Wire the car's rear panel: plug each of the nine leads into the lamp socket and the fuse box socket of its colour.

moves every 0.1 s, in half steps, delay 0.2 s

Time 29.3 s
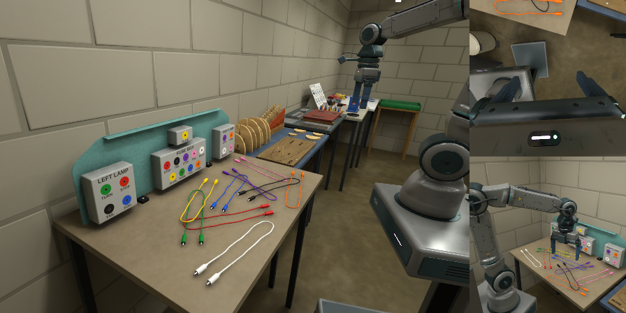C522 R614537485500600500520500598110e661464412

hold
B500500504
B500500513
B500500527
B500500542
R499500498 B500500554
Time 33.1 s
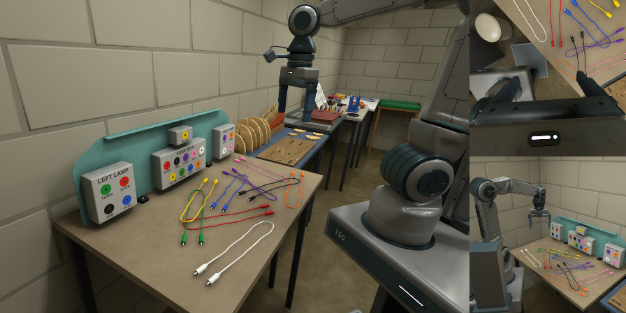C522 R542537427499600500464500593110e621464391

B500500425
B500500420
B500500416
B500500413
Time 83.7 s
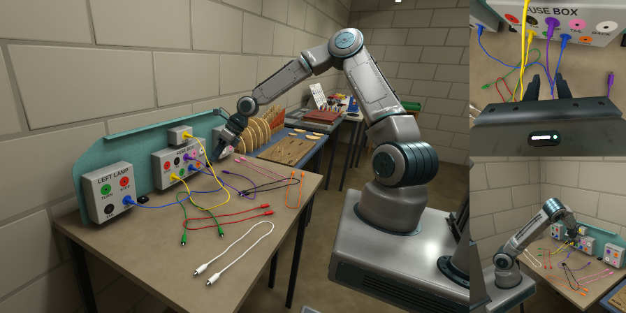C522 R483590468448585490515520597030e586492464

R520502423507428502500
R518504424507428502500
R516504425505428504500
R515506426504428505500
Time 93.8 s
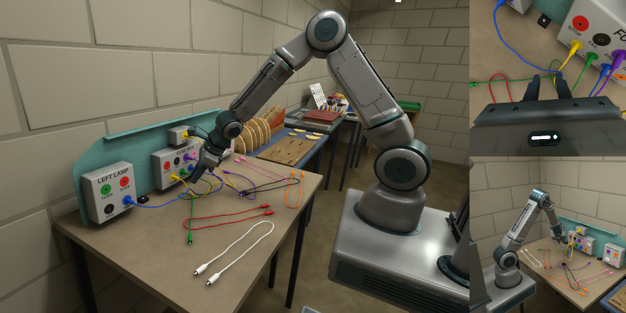C522 R467598443449585507484482597030e557485433

R505500434490426497500e532608643
R506500435490426497500
R508502434492426496500
R508504434492426493500
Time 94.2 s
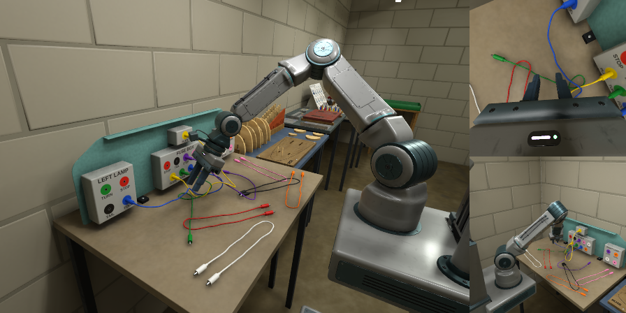C522 R468599429455586478438488578030e566499461

R509506428495426494500
R509510426497426492500
R511512422497428492500
R510516417498428491500
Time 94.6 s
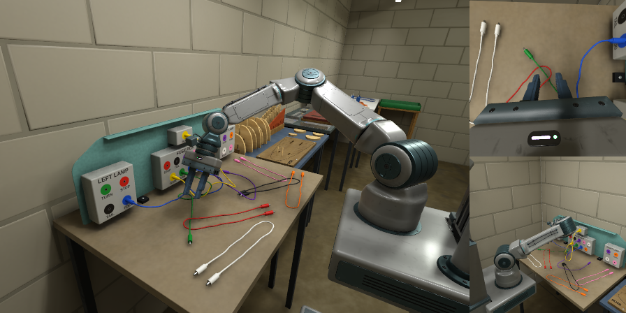C522 R470600416476587456408494538030e563521474

R510522420500436493500
R510530430499456496500e441544464
R508530451499478498500e467530480
R503518478500492500500e486516491
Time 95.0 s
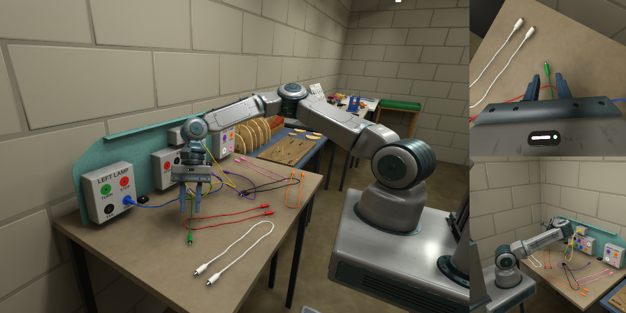C522 R471603400503587450400499492030e548533469

hold
hold
hold
hold
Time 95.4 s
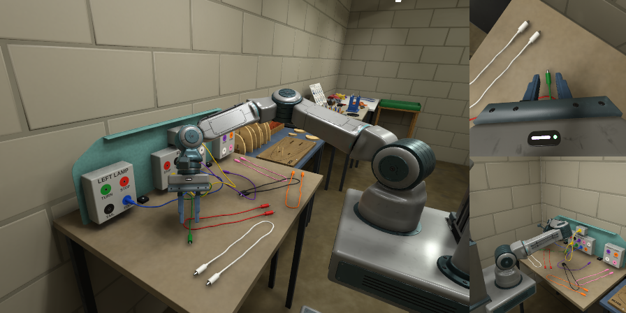C522 R472607395507587450401500486030e543537466

R500528497500498500500
R500554497500496500500
R500564497500496500500
R499552498500498500500
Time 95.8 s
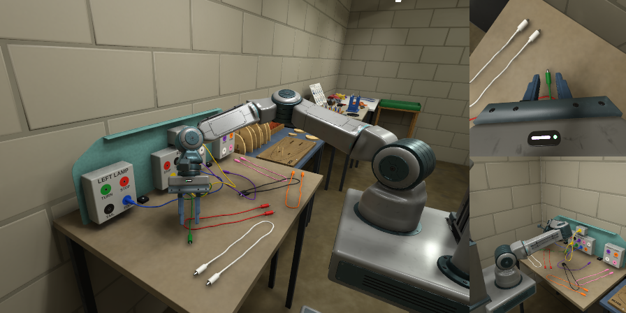C522 R472610395507587451401500485030e543538466

R502538499
R500528500
R500516500
hold
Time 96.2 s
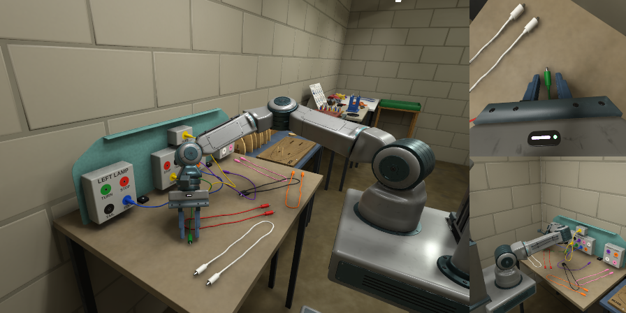C522 R472620395508587451401500484030e541544465

hold
R500504500500500500470
hold
hold
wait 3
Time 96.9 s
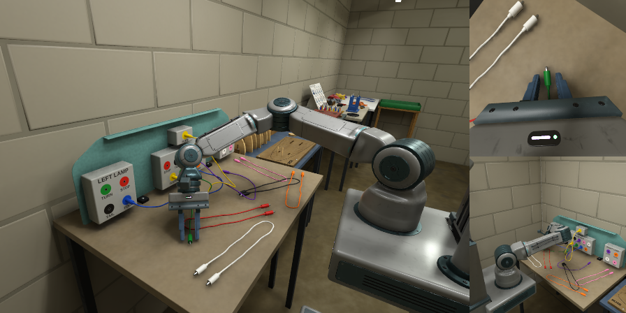C522 R472621395508586450401500484030e541544465

hold
hold
R492476499500516500500
R482448499500534500500e519458508
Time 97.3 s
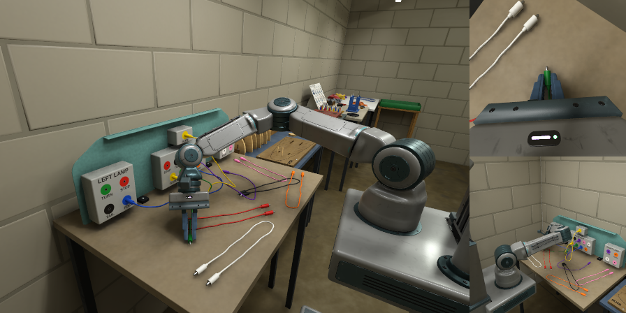C522 R472621395508587451401500484012e541544465

R470430497500556500500e525434506
R465438496500568500500e523424498
R458448497502576499500e520412483
R457456500502578499500
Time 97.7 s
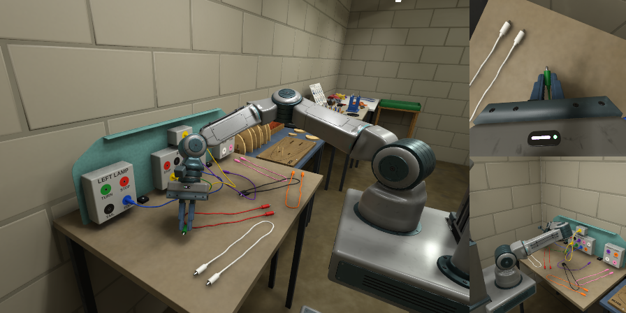C522 R468611394495587450401500511012e543537466

R454460499500578500500
R453466500500576500500
R453470500502576499500
R454472502502578499500
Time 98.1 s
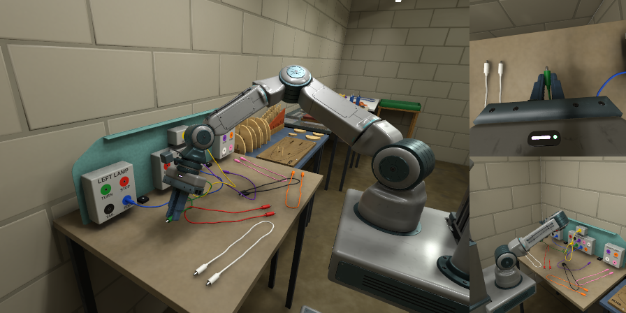C522 R459602394470587460420500560012e546519460

R454472502502578499500
R452474503500578500500
R449474506500578500500e483452368
R448474507502578499500e479474376
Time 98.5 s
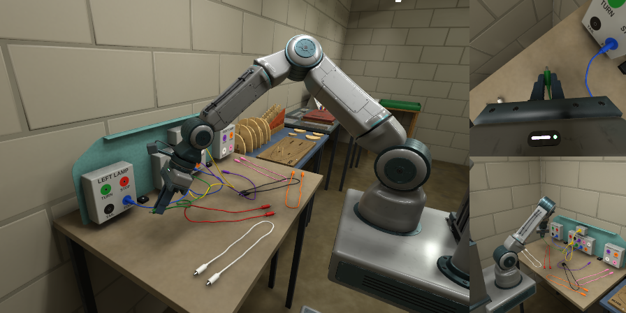C522 R450597395455587481461500592012e544499438

R444476509502578499500e473494388
R442480509502578499500e466516401
R432484513502578499500e453540418
R426490518502572499500e444562435
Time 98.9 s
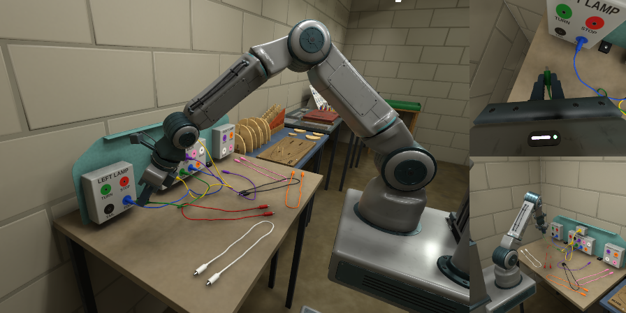C522 R439591396451587506513501599012e540493414

R427500522502546499500e445570466
R438510527e455564494
R464508522501504502500e475538506
R486504511e491514504
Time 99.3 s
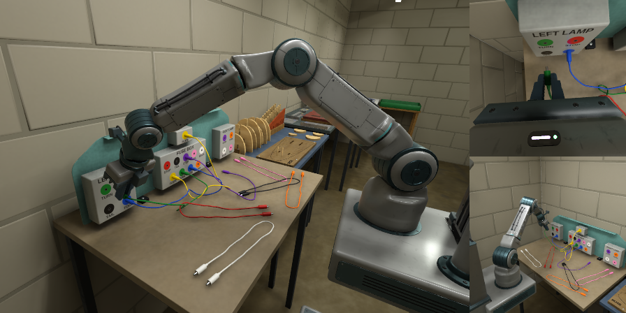C522 R425590400459588525551500586012e530503402

hold
hold
hold
hold
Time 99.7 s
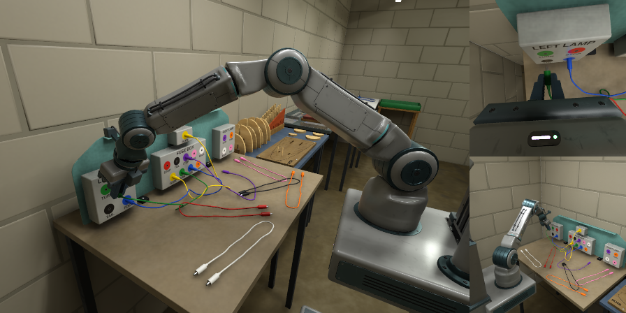C522 R422590402458587526552500585012e527508402

R488498507
R475498514499498498500
R470500517
R476500515
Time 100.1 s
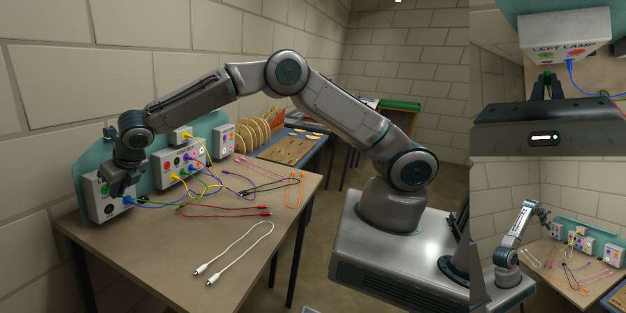C522 R420590403458587526552500586012e526509403

R481498512501500502500
R484498509
R484498509
R483498510501500504500
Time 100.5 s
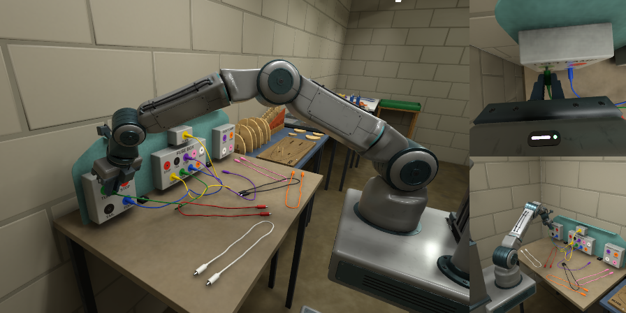C522 R416590405459588525551500586012e524514404

hold
hold
hold
R483498510
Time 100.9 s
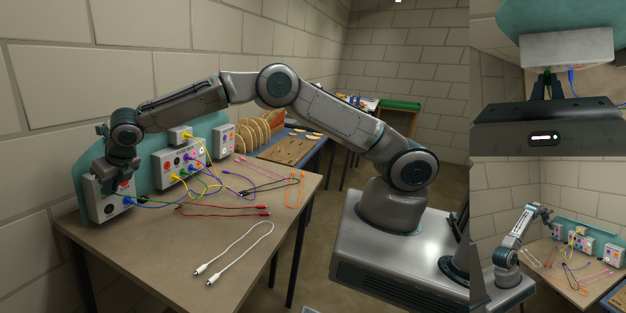C522 R415590406459588525551500586012e523516404

R478498514502500506500
hold
hold
R494498505502500503500
R502498499501500502500
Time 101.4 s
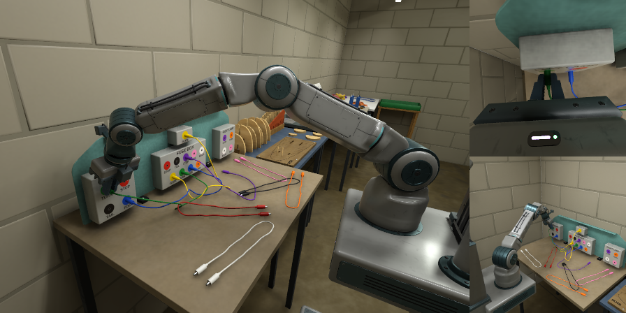C522 R414590406459588525552500586012e522517404

R503500498
hold
R503498500500500500500
hold
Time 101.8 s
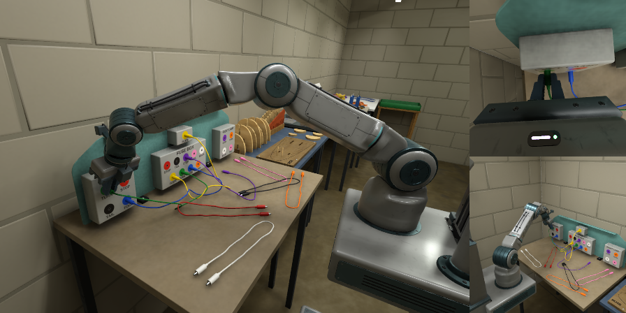C522 R414590406458587525551500586012e523516404

hold
R502500499500500500511
hold
R503498500
hold
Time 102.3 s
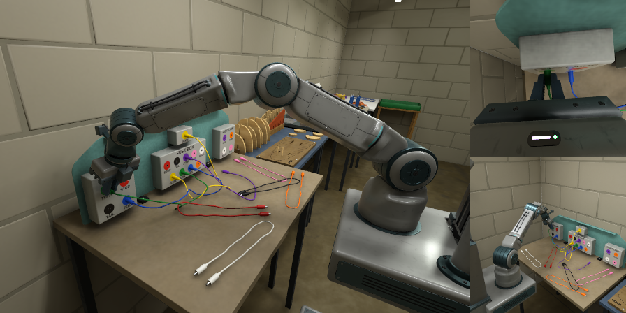C522 R414590406458587525551500586016e523516404

R510486497
R529464488
R556440488
R583428498
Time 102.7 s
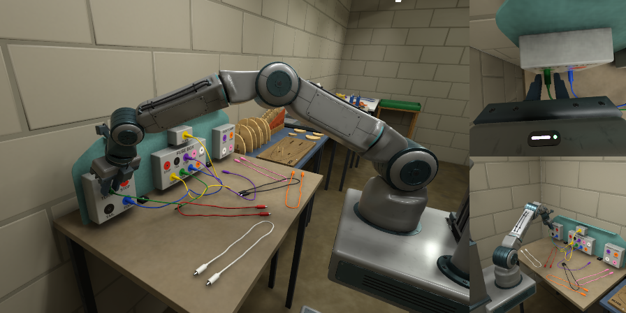C522 R415590406458587525551500586023e523515404

R601430514
R612444529
R617460543499500498507
R618476554
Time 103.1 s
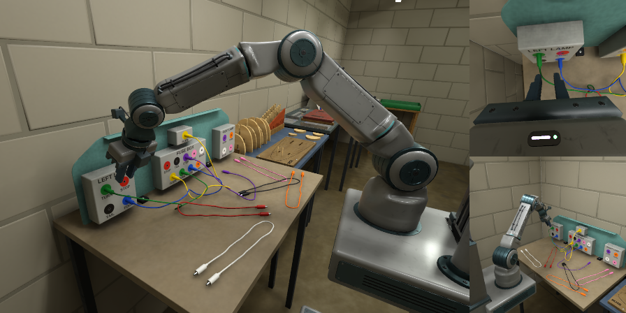C522 R429577405458587525551500586023e536496405

R616488565
R613500571
R610508573e581456522
R608514574e576462521
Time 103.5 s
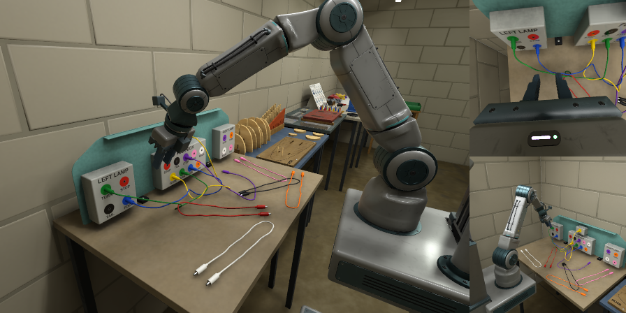C522 R453571414458587525551500586030e555479408

R606518575500494500500
R602522576500480500500
R590524567500470500500
R569522556499464498500
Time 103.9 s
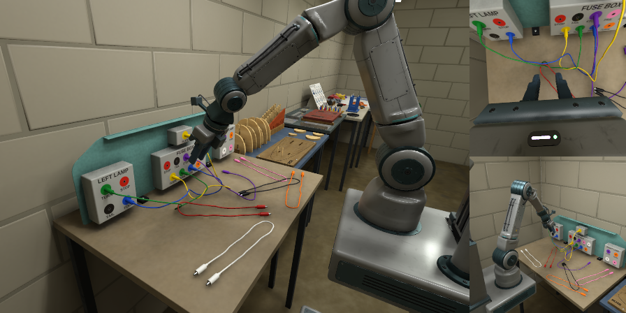C522 R475574429457587524550500587030e571471412

R554520542499462498500e540498547
R547518540500462500500e540502553
R549520538500462500500e542508566
R547522540500460500500e545516584
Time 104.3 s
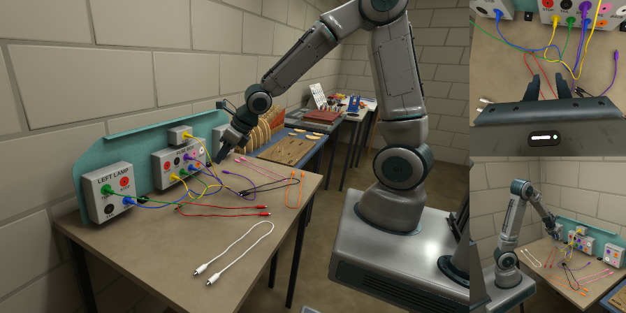C522 R490578440453587513529501596030e582469420

R546524541500458500500e548522591
R548526541501454502500e554532599
R558538551500442500500e568552624
R567552562500432503500e578580644
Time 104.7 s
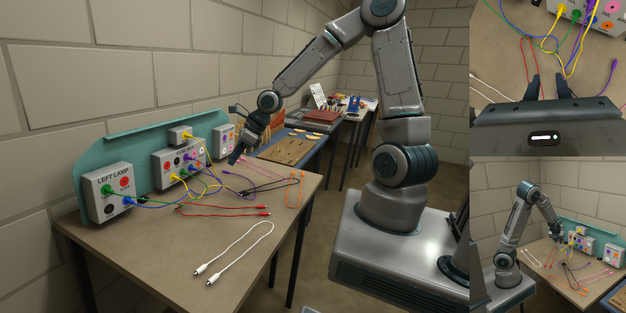C522 R499583448451587501502500600030e591471434

R565570566500428503500e572602646
R553580558500434503500
R532580539500450500500
R514568525502466499500
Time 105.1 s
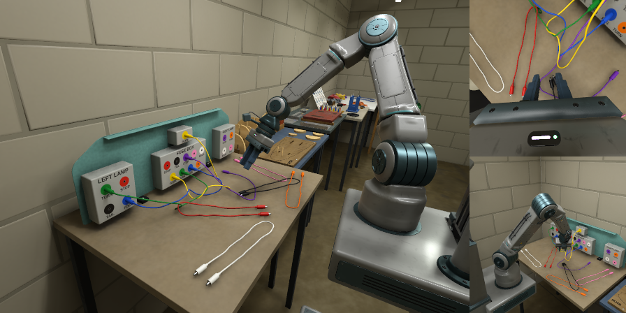C522 R512592459454587480460500592030e606485461

R503540510502482499500
hold
hold
hold
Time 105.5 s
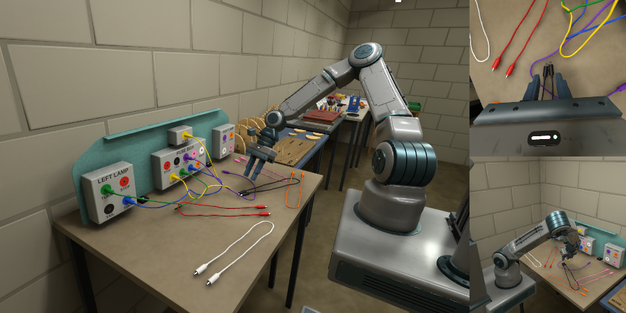C522 R516606465461587468437500578030e608500475

hold
R496526508500498500489
R495552516500496500500
R495564516500496500500
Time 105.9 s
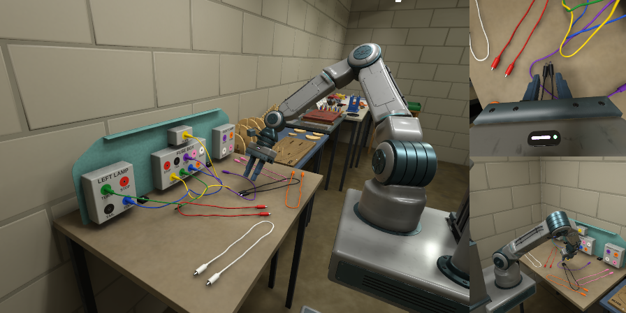C522 R516606465462587469437500577030e607500475

R497552510
R498540501
R497530500500500500500
R490518490
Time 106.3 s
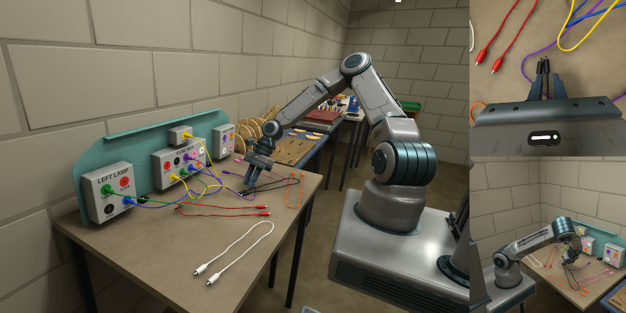C522 R515616467462587468435500576019e604508480

R482506479
R477502472
R477504480
R487504490
